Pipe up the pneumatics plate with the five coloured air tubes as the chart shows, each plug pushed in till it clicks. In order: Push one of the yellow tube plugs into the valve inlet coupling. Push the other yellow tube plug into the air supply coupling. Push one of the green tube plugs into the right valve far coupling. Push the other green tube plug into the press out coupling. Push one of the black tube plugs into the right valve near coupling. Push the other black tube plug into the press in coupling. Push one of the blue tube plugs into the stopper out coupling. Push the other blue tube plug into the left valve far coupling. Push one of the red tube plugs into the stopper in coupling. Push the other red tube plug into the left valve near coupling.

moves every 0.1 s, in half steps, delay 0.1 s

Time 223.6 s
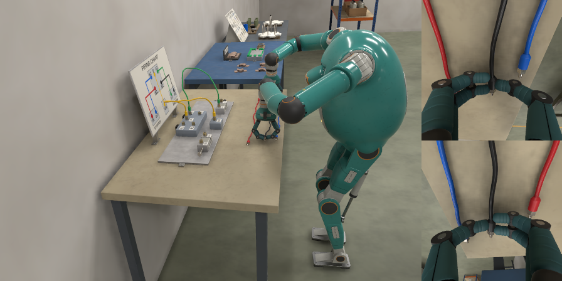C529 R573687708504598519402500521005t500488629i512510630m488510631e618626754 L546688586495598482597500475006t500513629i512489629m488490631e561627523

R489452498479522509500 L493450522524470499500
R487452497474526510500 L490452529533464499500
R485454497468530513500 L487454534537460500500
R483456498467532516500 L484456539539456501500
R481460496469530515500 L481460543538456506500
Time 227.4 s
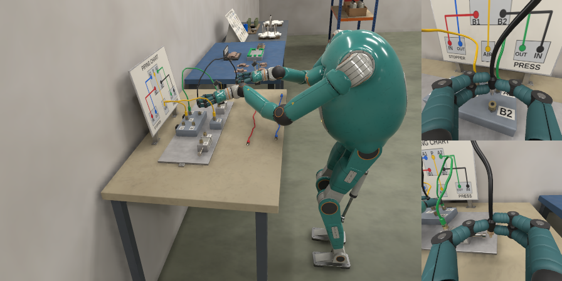C529 R522658703402515513513500599005t500487629i512509630m488510631e639672734 L470664645402518495495506600006t500513630i512489630m488490632e567660586

L502520500e518516508
L504526501502500502500e516514507
L502526500
L500522500
L500522500
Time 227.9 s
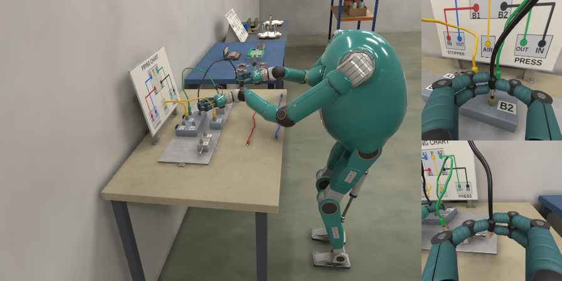C529 R522658703402515513513500599005t500487629i512509630m488510631e639672734 L471669645402517495495505600006t500513630i512489630m488490632e570663587

L500520500e512508508
L498526498t500482488i500515492m500516490e514510509
L498534498501500496500t500481486i500516490m500518488e512510509
L498538498t500479484i500518489m500520487
L497544497499500494500t500478483i500519488m500520486
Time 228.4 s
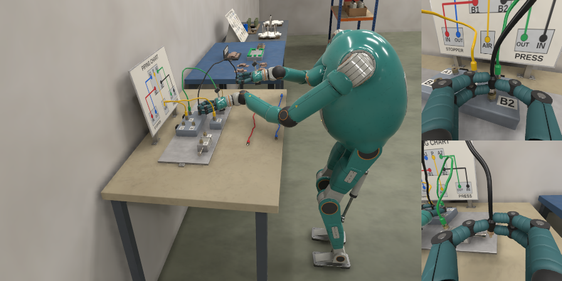C529 R523658703402515513513500599005t500487629i512509630m488510631e639672734 L471672646401516495496504600006t500513629i512489630m488490632e573664589

L497546497
L495542497501498494500
hold
hold
hold
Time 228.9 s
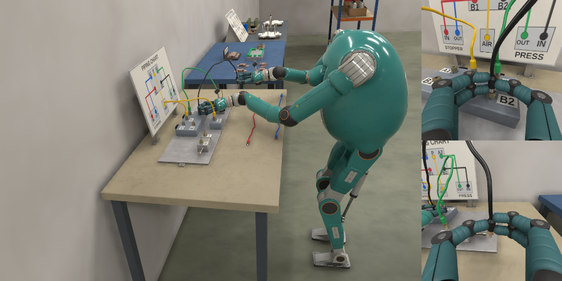C529 R523658702402515513513500599005t500487629i512509630m488510631e639672734 L471673646401516495496504600006t500512629i512489630m488490631e573664590

hold
hold
hold
hold
hold
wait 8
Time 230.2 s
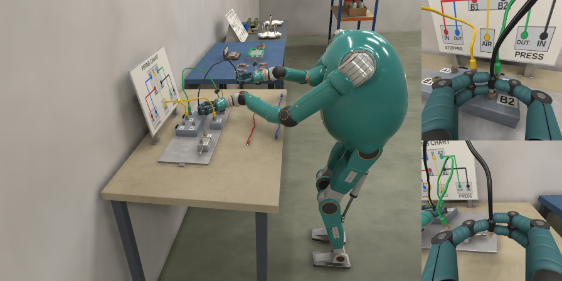C529 R523657702402515513513500599005t500487629i512509630m488510631e639672734 L471673646401517495496504600006t500512629i512489630m488490631e573665590

hold
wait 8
L497532497
L499520496499498496500
L499508496500498500500
L502500498
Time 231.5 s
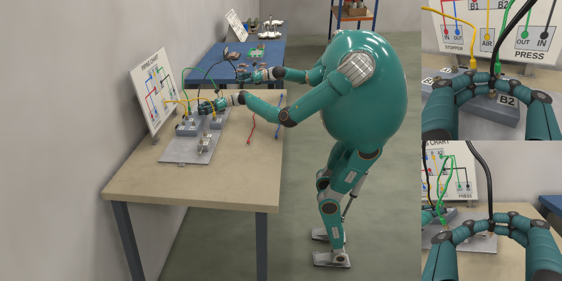C529 R522658703402515513513500599005t500487629i512509630m488510631e639672734 L471673646402517495496505600006t500512629i512489630m488490632e573665589

L502498498
Lt500480485i500517490m500519487
Li500518490m500520487
L500498498t500478483i500518489m500520486
hold
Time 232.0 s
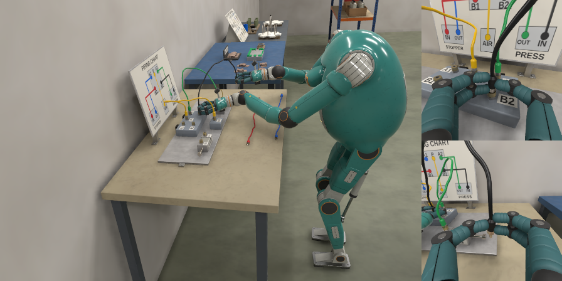C529 R522657703402515513513500599005t500487629i512509630m488510631e638672734 L471673646402517495495504600006t500513629i512490630m488491632e573666589

hold
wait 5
Lt500483488i500514492m500516490
L500500498t500494497i500505498m500506497
L500502498t500501500i500499500m500499500
Lt500502500i500498500m500498500
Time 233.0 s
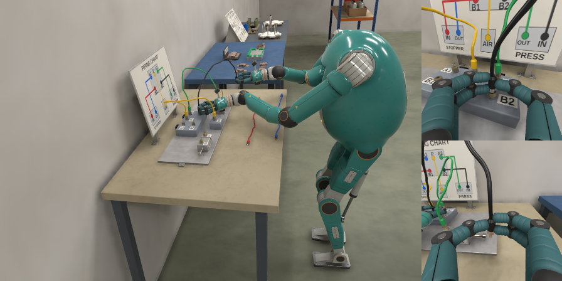C529 R522657703402515513513500599005t500487629i512509630m488510631e639672734 L471673645402517494495504600007t500513630i512489631m488490632e573665589

Lt500503500i500497500m500497500
L498506498t500504499i500496499m500496499
Lt500510500i500489500m500487499
Lt500510500i500491500m500489499
L504504501t500505500i500494500m500493499
L511502502i500498500
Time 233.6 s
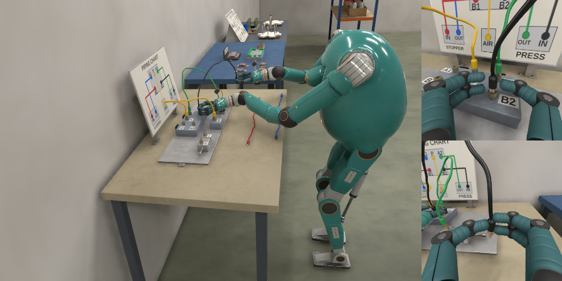C529 R522658703402515513513500599005t500487629i512509630m488510631e639672734 L470674645402517495495504600026t500523630i512480630m488480631e573665589

L527500500t500498500
L543494500
L566486501
L585478503e534536480
R499500496 L594472497500502498500
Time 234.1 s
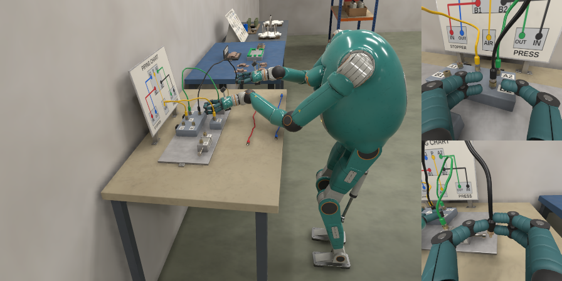C529 R522658703402515513513500599005t500487629i512509630m488510631e639672734 L480672646402517495495504600028t500523630i512478630m488478631e578671587

R498502490502498500500 L593466487499506494500
R495504477504496501500 L582464465499512488500e533532456
R491506461506494501500 L564466440497518480500e520524436
R481508445511492502500 L546468415497526470500e506516419
R469510437513492501500 L534470400496532464500e493504409
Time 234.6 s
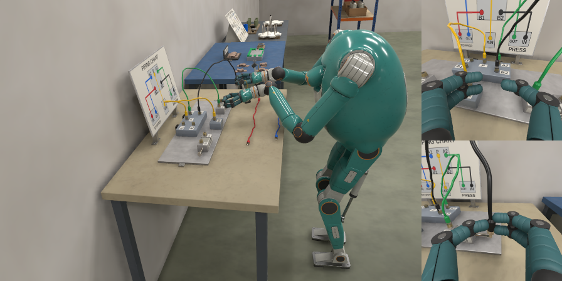C529 R521658698402514510510497599005t500487629i512509630m488510631e637673732 L503663639404526504505505600028t500523630i512478630m488478631e588680576

R451512446511494502500 L528472399496534464500e484492411
R431510458507494503500 L526470406497532468500e479482419
R426512474 L520478426496526474500e482480439
R433510487502498500500t500517488i500486491m500484490 L513482450496518482500e485482460
R454506496t500519486i500484490m500482489 L508490472498508490500
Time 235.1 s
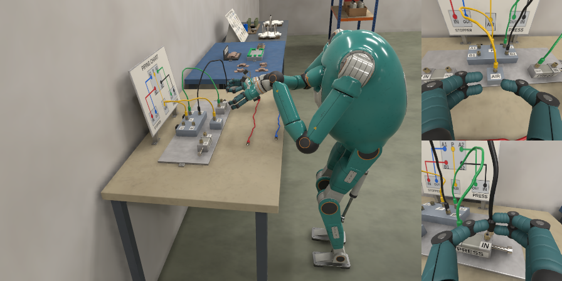C529 R506661685401512506505489599005t500487629i512509630m488510631e622674723 L512655614420553528534501594028t500523630i512478630m488478631e585678553

R477502499 L502496489499502496500
R492502500t500517489i500486492m500484491
Rt500516489i500487492m500485491
hold
hold
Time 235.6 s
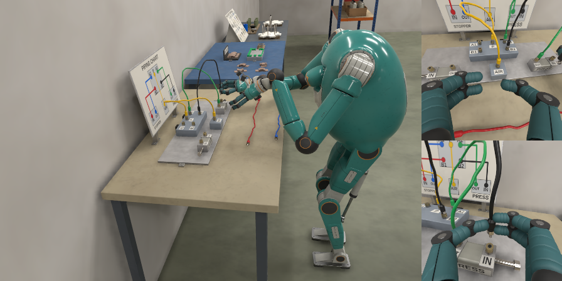C529 R499662684401512506504489599005t500487629i512509631m488510631e618672720 L513654611424557531538501592028t500523630i512478630m488478631e583676551

hold
hold
R502504500
R502510500
R502516500502500500500
R504522499
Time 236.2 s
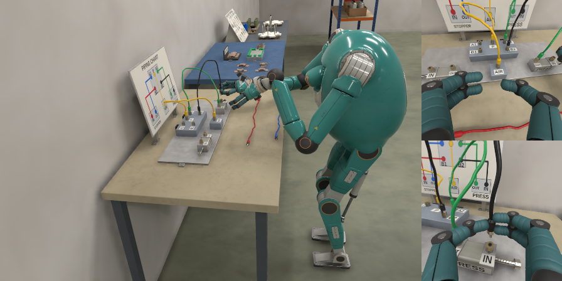C529 R500663684401512506504489599005t500487629i512509631m488510631e618673720 L513654611424557531538501592028t500523630i512478630m488478631e583676551

R504524499e508506498
R502522500
R500520500
R500520500
R498524500
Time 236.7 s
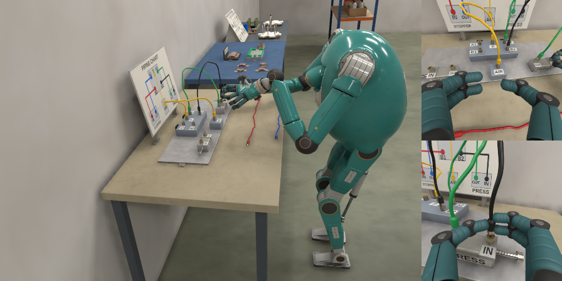C529 R500669684401512506504488599005t500487629i512509631m488510631e620675719 L513654611424557531538501592028t500523630i512478630m488478631e583676551

R500530500501500496500t500518487i500485491m500483490
R498536500t500520485i500483489m500481488 L500502500
R498544500499500494500t500522484i500481488m500480487
R500546502
R500542502m500479487
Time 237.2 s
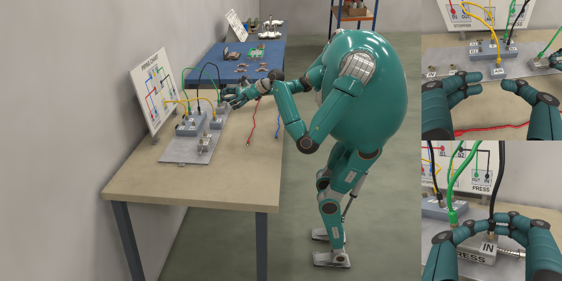C529 R500672684401512505504488599005t500488629i512510631m488510631e621676717 L514654611424557531538501592028t500523630i512478630m488478631e584676551

R500542502500502492500t500521483e504504499
Re504504499
hold
hold
R502530502499502496500
R502518502500502498500
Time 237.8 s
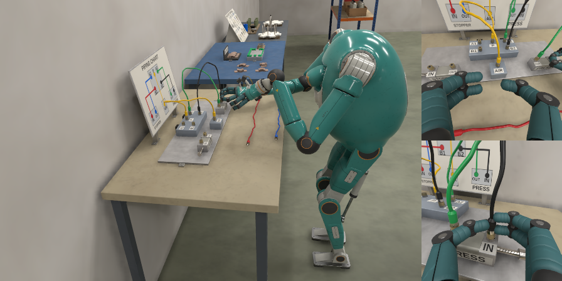C529 R500672684401513505504487599005t500488629i512510631m488510631e620675718 L514655611424557531538501592028t500523630i512478630m488478631e584677551

R502506502500500500500
R504498501500500502500
R504496499e501498504
R502496500e499496504
hold
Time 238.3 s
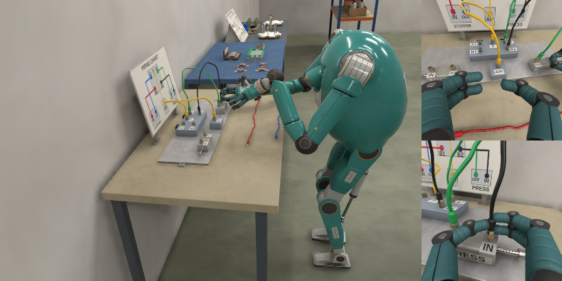C529 R500671684401513506504488599005t500488630i512510631m488510632e621676718 L513654611424557531538501592028t500523630i512478630m488478631e583677551

hold
Rt500522483
Rt500515489i500488492m500486491
Rt500501496i500502497m500500497
R502498500t500491500i500511499m500511499
Rt500488501i500513500m500513499
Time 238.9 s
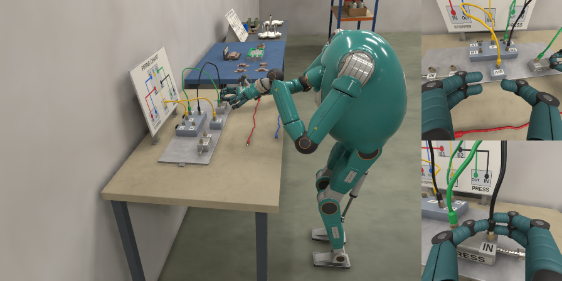C529 R500671684401512506504488599006t500487630i512510631m488510631e621676719 L513654611424557531538501592028t500523630i512478630m488478631e583676551

Rt500488502i500512501m500513500
Rt500495500i500506500m500506500
Ri500502500m500501500
hold
Rt500501500i500499500
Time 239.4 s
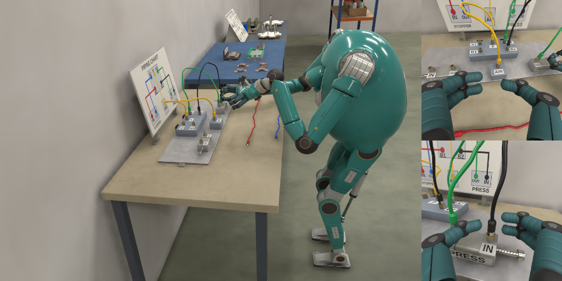C529 R500671684401512506504488599029t500476629i512523630m488523630e621675719 L513654611424557531538501592028t500523630i512478630m488478631e583677551

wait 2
R500504500 L500502502500502498500
L506502507500506498500
R500504500 L514500515497510497500
L528500531494520491500
L542500548491530488500
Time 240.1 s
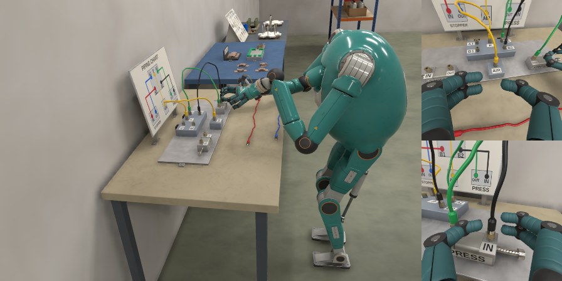C529 R500671684401512506504488599028t500477629i512522630m488522630e621676718 L515654613426558534542501591028t500523630i512478630m488478631e583676551

R502502500 L556502563488542484500e472482521
R506500501 L567502575486550483500e463472525
R516498498 L571504584481552482500e442450515
R529496500 L574508588477552481500e425426505
R541490507499500494500 L573512586473548482500e420410508
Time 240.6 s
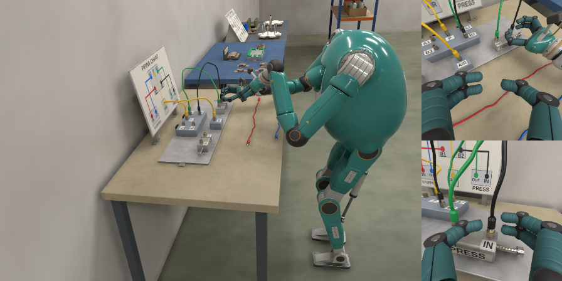C529 R502671684401512506504488599028t500477629i512522630m488522630e622676719 L531654632453573550574502567028t500523630i512478630m488478631e572669556

R550486519497500488500 L573516586471546482500e422400526
R557482534498500482500 L571522584469544482500e431394547
R565482549496500474500 L569524585466542485500e448404576
R565480567494500464500 L566528583462538488500e466416602
R562480580494500456500 L563534580459536491500e485424614
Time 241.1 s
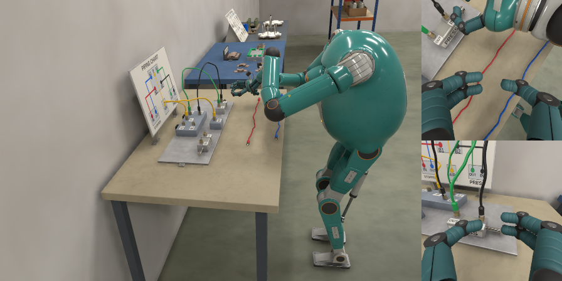C529 R516667691404526505503489599028t500477629i512522630m488522630e630670732 L552660655486591539596502528028t500523630i512478630m488478631e553642567

R557480589493500450500 L555538571457534493500e500426617
R556482594492498448500 L549542563456530496500e517438619
R557488596494498448500 L543550552454528498500e531448618
R557488596496496448500 L535548543459524501500e543458607
R558490591499490453500e537410537 L524538531467518501500e544468584
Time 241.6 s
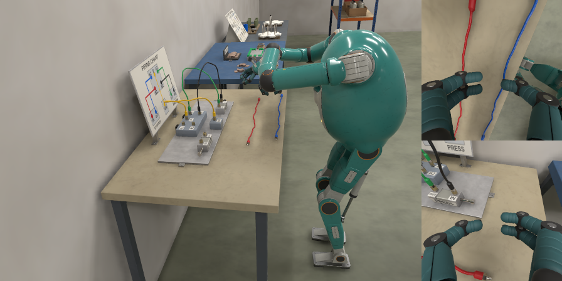C529 R534664715425566502498494600028t500477629i512522630m488522630e637642756 L567672673499600500600501496028t500523630i512478630m488478631e555624601

R562494590503484458500 L517530521476514501500e538474565
R566504590508478461500 L509520512486508501500e525486539
R565506588511470467500 L504508507494504501500e513496520
R564510584514462472500 L501504504498502500500
R569514585519458475500
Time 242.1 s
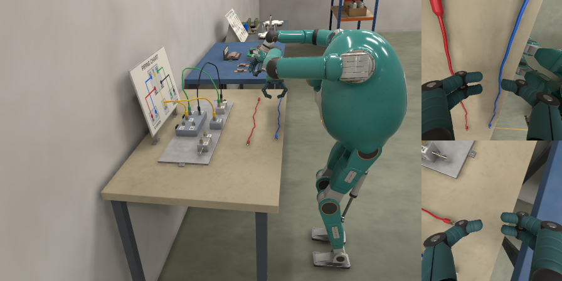C529 R551663740455589496477493597028t500477629i512522630m488522630e649620763 L572679678497598480599500484028t500523630i512478630m488478631e563618616

R571512586521456477500 L500498500
R571514584519456477500
R569516585519456477500
R568514583519456477500
R570514582519456477500
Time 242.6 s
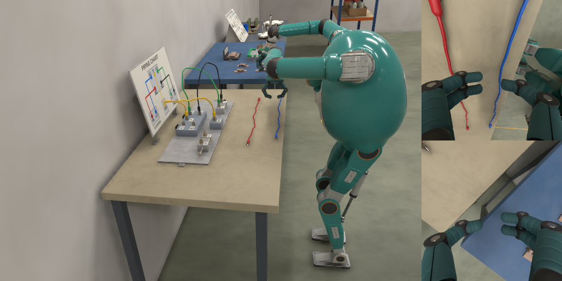C529 R571667764477597499438486577028t500477629i512522630m488522630e659608764 L572679678497598480599500484028t500523630i512478630m488478631e563618616

R571514584521456477500
R570516582519456475500
R568518581519456475500
R559520571518462479500
R553522560515468484500
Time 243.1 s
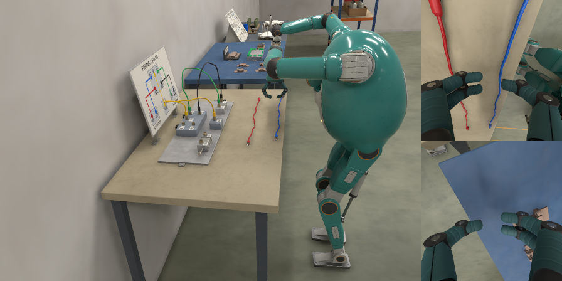C529 R590671787497599510410493543028t500477629i512522630m488522630e663600762 L572679679497598480599500484028t500523630i512478630m488478631e563618616

R539522546511474487500
R528522535508482490500
R517518519505490495500
R508514508
R500506502502498500500
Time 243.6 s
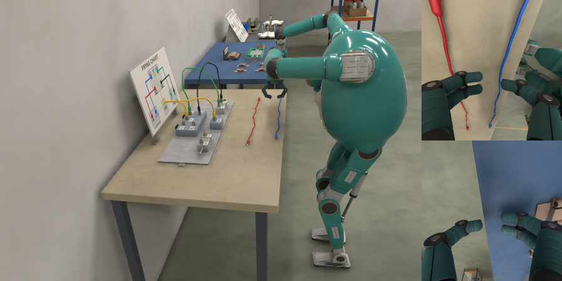C529 R600677799504598520402500522028t500477629i512522630m488522630e665598762 L572679679497598480599500484028t500523630i512478630m488478631e563618616

hold
hold
hold
B500501500
B500504500
B499507500
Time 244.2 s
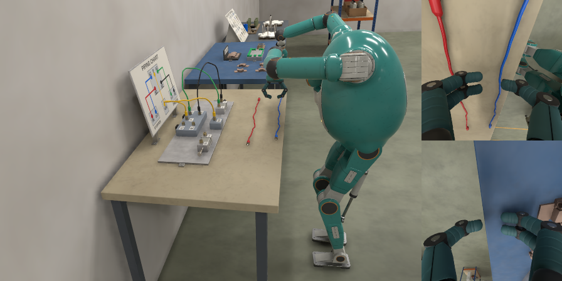C529 R600678800504598520402500521028t500477629i512522630m488522630e665599762 L572679678497598480599500484028t500523630i512478630m488478631e563618616

B499511500
B499515500
B499518500
B498521500
B497524500
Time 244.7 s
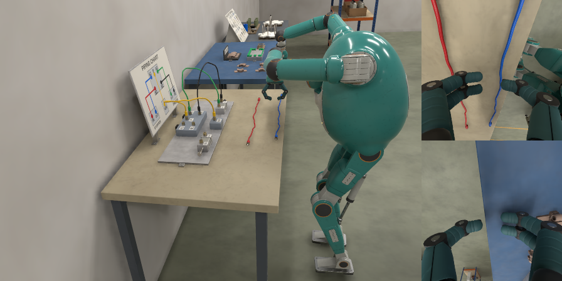C529 R599678793504598520402499521028t500477629i512522630m488522630e664599755 L571679672497598480599500484028t500523630i512478630m488478631e562618610

B497527501
B498530501
B498532500
B497534500
B496535500
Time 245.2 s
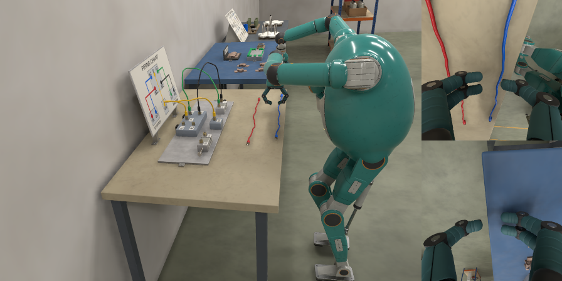C529 R597678777504598520402500521028t500477629i512522630m488522630e662599740 L569679656497598480599500484028t500523630i512478630m488478631e560618594

B496536500
B497537500
B497538501
B497538501
B497537500
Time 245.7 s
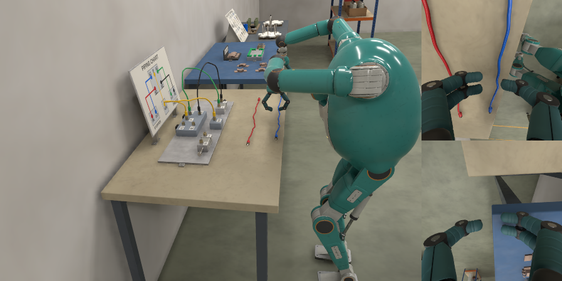C529 R595678757504598520402500521028t500477629i512522630m488522630e659599720 L566679636497598480599500484028t500523630i512478630m488478631e558618574

B497537500
B496536500
B497534500
B497532500
R500502502 B497531501
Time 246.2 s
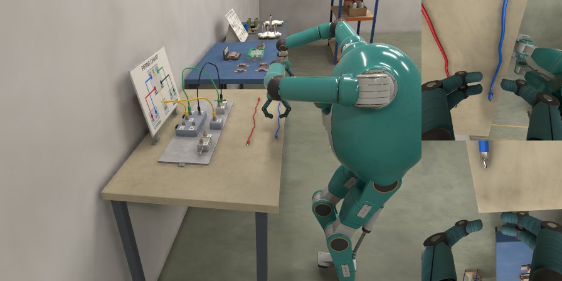C529 R592678737504598521402499521028t500477629i512522630m488522630e657599700 L564679615497598480599500484028t500523630i512478630m488478631e555618553

B497528501
B498525500
B498523500
B498519500
B499516500
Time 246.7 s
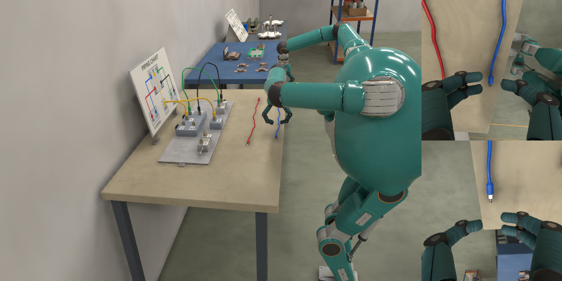C529 R590678721504598521402499520028t500477629i512522630m488522630e655599684 L562679600497598480599500485028t500523630i512478630m488478631e554618538

B499513500
B499509500
B500505500
hold
hold
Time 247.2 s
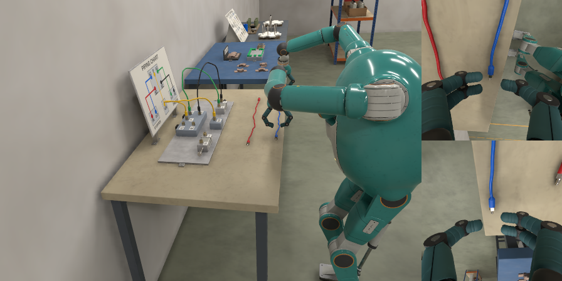C529 R589678715504598521402499520028t500477629i512522630m488522630e654599678 L561679594497598480599500485028t500523630i512478630m488478631e553618532

hold
hold
hold
R499514494500502500500 L499514496500502500500
R498528490500504500500 L497528495500506500500
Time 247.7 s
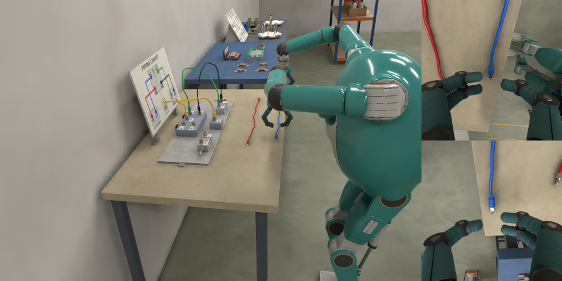C529 R589678715504598520402499520028t500477629i512522630m488522630e654599678 L561679594497598480599500485028t500523630i512478630m488478631e553618532

R497540488500504498500 L496538493500508500500
R495542489500504500500 L496540491500506500500
R496540491 L497538495500504500500
R499532496 L500534498
R502526500 L502526500
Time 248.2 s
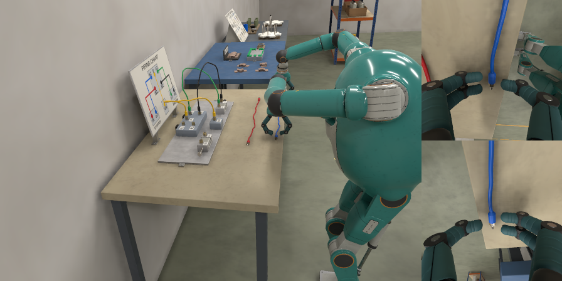C529 R588688712505598520403500524028t500477629i512522630m488522630e653608679 L560688592496598480598500479028t500523630i512478630m488478631e553623530

R500518500 L500518500
R500510500 L500512500
R502508500500500498500 Li500499502
Ri500502502 Li500499503
hold
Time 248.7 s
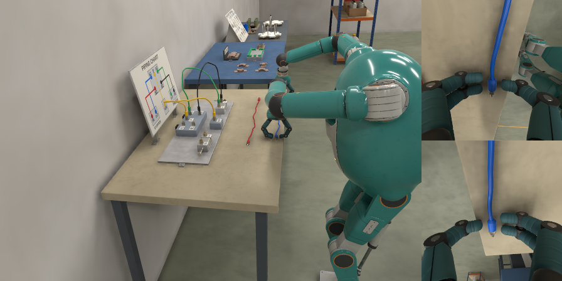C529 R588691712504598521403499524027t500477629i512521629m488522630e653611679 L560692592495598480598501479027t500523629i512479628m488478631e553625530

Ri500502503 Lt500501501i500498504
Ri500503503
Ri500503503 Li500498505
R500504502i500503504 L502506498
R500502502t500504500i500499503m500496500 L499504496t500497501i500501504m500504500
Rt500505500i500497502 L499504494t500495500i500503502m500505500
Ri500497501m500495500 Li500504502
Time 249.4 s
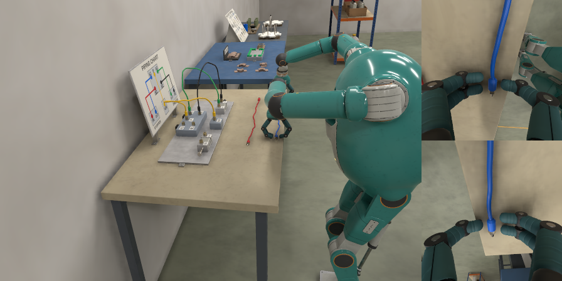C529 R588691713504598520403500524024t500479629i512520629m488521630e653611679 L559692592495598481598501479025t500522630i512480629m488479631e553625530

Rt500503500i500496501m500495500 Lt500496500i500504501m500505500
Rt500503500i500496501m500496500 Lm500505500
Ri500496501m500496500 Lt500497500i500503502m500505500
Rt500503500i500496501m500495500 Lt500497500i500503502m500505500
Rt500503500i500496501 Lt500497500i500503502m500505500
